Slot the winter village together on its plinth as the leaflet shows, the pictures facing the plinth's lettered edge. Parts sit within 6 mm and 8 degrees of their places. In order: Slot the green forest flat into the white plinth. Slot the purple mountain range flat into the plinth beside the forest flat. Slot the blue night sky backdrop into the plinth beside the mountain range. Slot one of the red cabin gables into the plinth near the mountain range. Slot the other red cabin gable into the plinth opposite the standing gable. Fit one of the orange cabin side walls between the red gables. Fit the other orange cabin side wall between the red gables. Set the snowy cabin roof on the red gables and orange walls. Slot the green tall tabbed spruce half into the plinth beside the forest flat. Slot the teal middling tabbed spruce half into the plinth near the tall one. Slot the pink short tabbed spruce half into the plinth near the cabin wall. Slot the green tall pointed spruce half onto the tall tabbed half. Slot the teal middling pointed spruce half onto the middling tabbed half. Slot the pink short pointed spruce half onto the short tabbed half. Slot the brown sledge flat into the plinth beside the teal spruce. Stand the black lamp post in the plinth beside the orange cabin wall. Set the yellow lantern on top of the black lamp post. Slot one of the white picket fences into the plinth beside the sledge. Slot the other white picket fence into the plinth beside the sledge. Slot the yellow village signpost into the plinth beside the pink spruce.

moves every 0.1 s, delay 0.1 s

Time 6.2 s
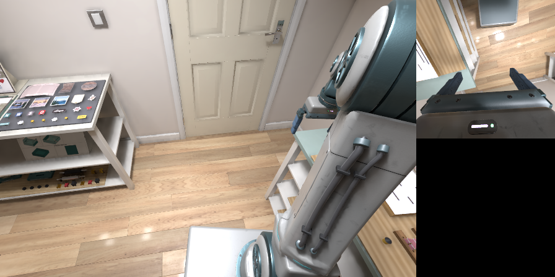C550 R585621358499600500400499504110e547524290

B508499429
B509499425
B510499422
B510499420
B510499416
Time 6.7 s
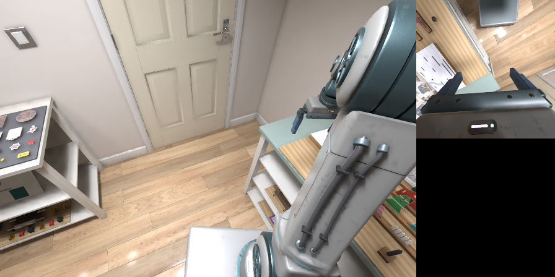C550 R585621358499600500400499504110e547524290

R501500500 B510499414
B510499413
B510499413
B511499412
B511499413
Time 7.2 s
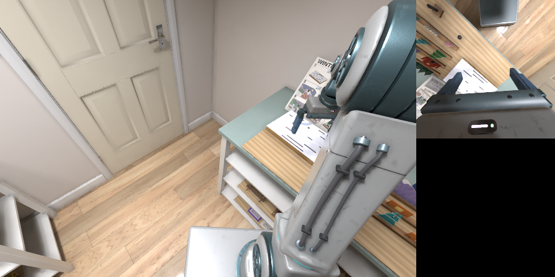C550 R586621358499600500400499504110e547524290

B510499415
B510499417
B510499419
B509499422
B508499426
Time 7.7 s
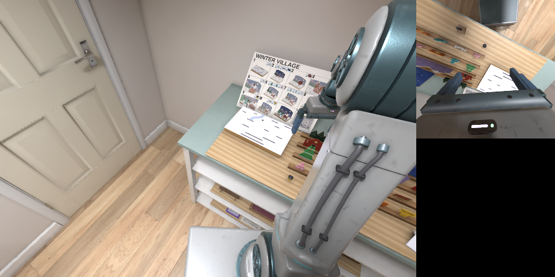C550 R586621358499600500400499504110e547524290

B508499431
B508499436
R499500500 B507499441
B506499447
B506499453
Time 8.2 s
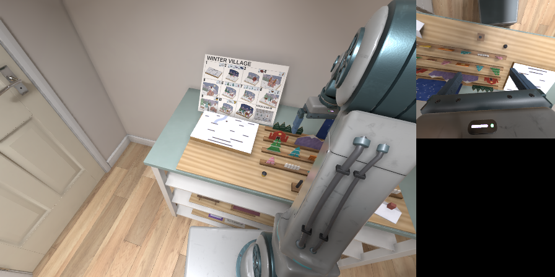C550 R585621358499600500400499504110e546524290

B505499459
R500500501 B504499465
B503499472
R499500500 B503499479
B502499487
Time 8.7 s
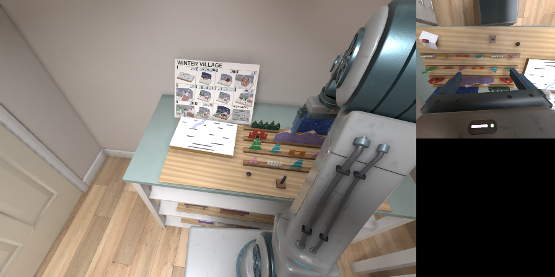C550 R585621358499600500400499504110e546524290

B501500494
B507499499
B519500500
B528500502
B526500505
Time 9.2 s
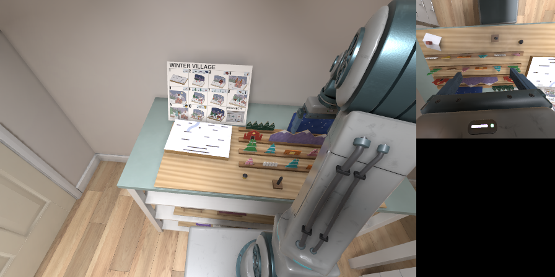C550 R585621358499600500400499504110e546524292

B514500504
hold
hold
hold
hold
